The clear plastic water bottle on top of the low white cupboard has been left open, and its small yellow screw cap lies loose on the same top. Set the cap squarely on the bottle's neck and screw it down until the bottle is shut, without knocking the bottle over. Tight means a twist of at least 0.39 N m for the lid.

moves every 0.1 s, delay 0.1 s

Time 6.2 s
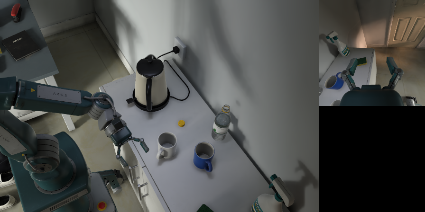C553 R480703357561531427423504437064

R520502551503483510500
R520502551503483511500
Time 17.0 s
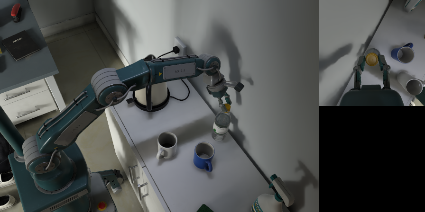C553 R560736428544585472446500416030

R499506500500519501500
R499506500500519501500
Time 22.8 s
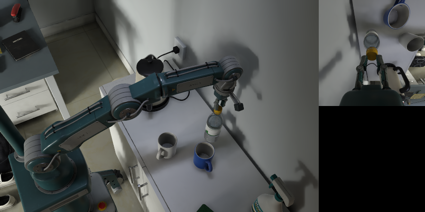C553 R552732425499600500414499450021

R498511500500500499500
R498514500
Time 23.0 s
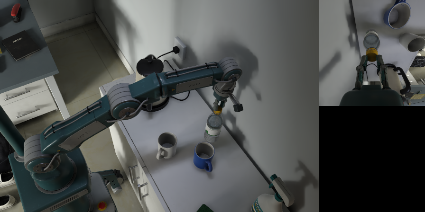C553 R552734425500600500414500450021

R499518500500510501500
R499520500500526502500
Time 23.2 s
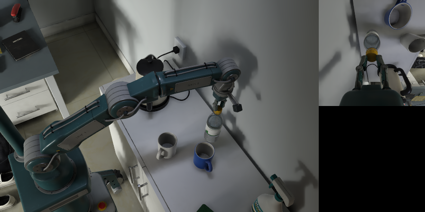C553 R551734425502600500413501451022

R499522500500536502496
R499523500500539502504
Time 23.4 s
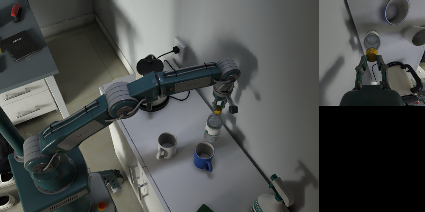C553 R551734425502600500404502472023

R500524500499540503505
R499525500499540503508
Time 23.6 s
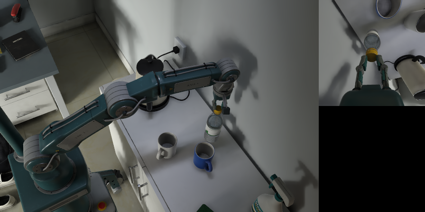C553 R551734425502600501400502500021

R499525500500540503500
R500525499500540503505
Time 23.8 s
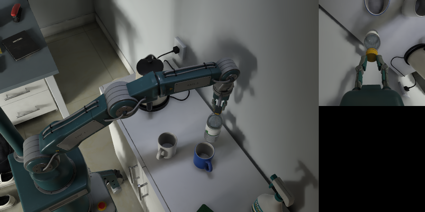C553 R551734425502600500404502529023

R500525499500541503500
R500526499500541503507
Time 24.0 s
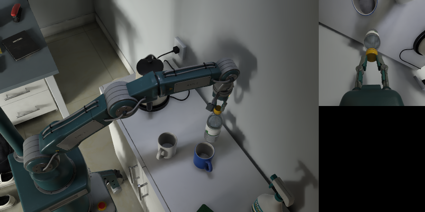C553 R551734425502600500417502556022

R500526499500540503500
R500526499500540503500
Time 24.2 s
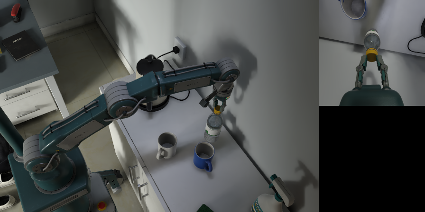C553 R551734425502600500437501578022

R499526499500540503500
R499526499500540503506
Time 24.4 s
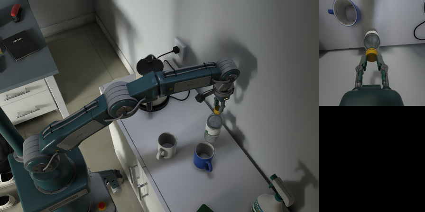C553 R551734425502600500462501593022

R500526499500540503500
R500526499500540503500
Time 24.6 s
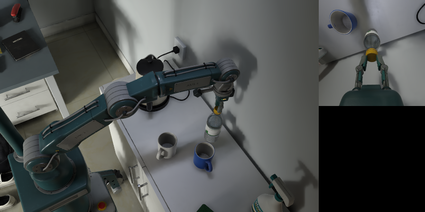C553 R551734425502600500490500600022

R500526499500540503500
R499526499500540503500
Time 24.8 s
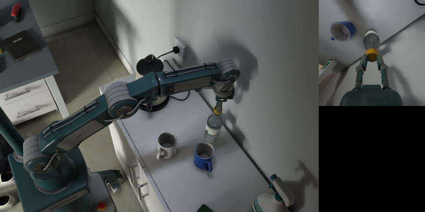C553 R551734425502600501519499598022

R499527499499540502500
R500527500499540503500
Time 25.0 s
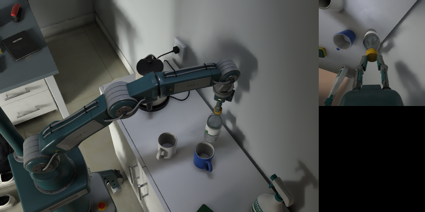C553 R551734425502600502547497588022

R500527500499539503500
R500527499499527503500
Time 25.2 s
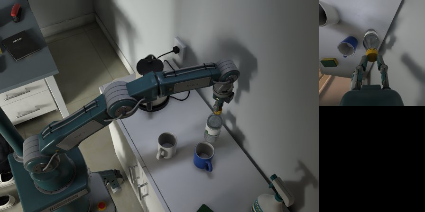C553 R551734425502600501570497571022

R500526499499512503500
hold
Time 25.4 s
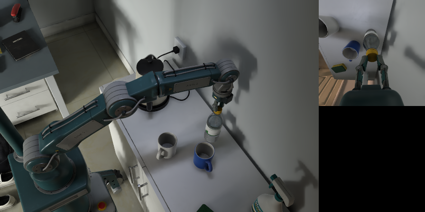C553 R551734425503600501581497559022

hold
R500530499499508503500
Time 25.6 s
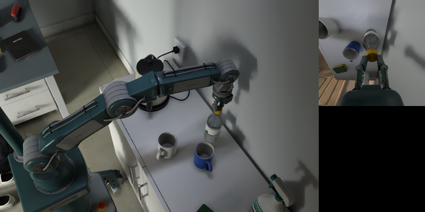C553 R551734425503600501581497558022

R500533499499516503500
R500533499499519504505
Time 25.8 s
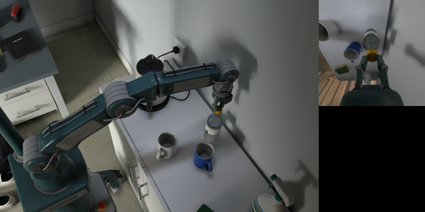C553 R551734425503600501586496552023

R500533499499518504500
R500533499499516504500
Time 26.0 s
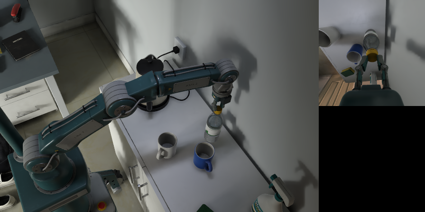C553 R551734425504600501592496540023

R500533499499514504500
R500533499499513504500
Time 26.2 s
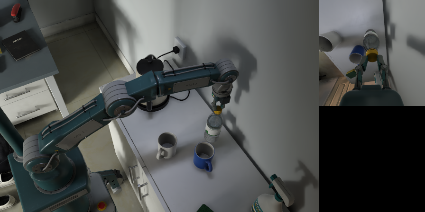C553 R551734425504600501595496530023

R500533499499513504500
R502501500500499500500
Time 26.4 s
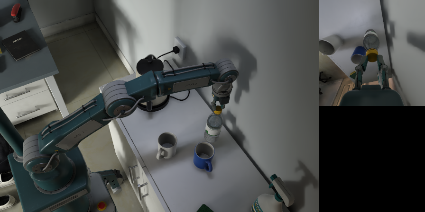C553 R551735425504600501597496522023

hold
R501502499500497500490
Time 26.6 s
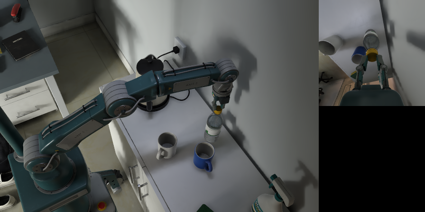C553 R551734425504600501597495525018

R500502499500500501505
R500502499
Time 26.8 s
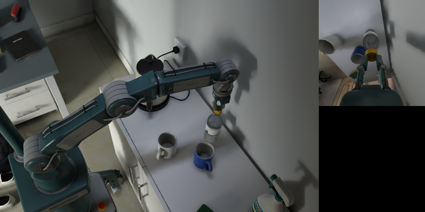C553 R551734425504600501597496525016

R500502499500500499508
hold
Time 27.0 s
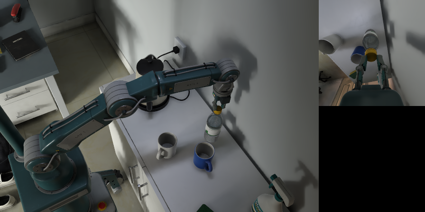C553 R552734425504600501597496525023

R499500499500500500510
R499495499
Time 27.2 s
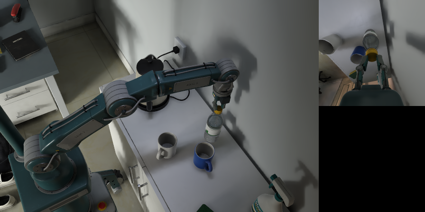C553 R552734425504600501597496525021

R499486499501500499526
R492474497502500493500
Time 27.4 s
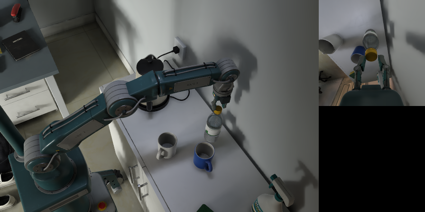C553 R552733425504600501597496525036

R483466495503500488508
R478468494504500485500
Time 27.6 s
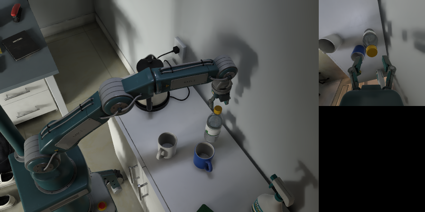C553 R550728425510599503596490525049

R478477493505500484503
R476482492505500484500
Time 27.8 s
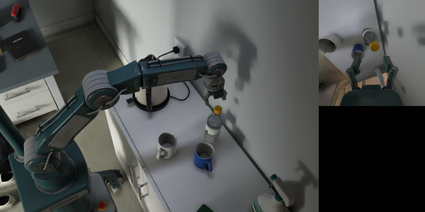C553 R545722423521598506594478524054

R474484492505500485503
R472485492505500485500
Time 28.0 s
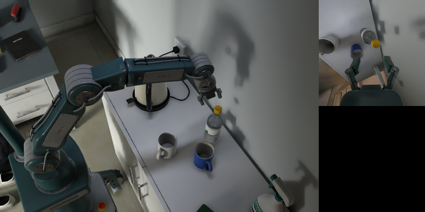C553 R540718422533594510591466523057

R471485491504500484500
R472486491504500486500
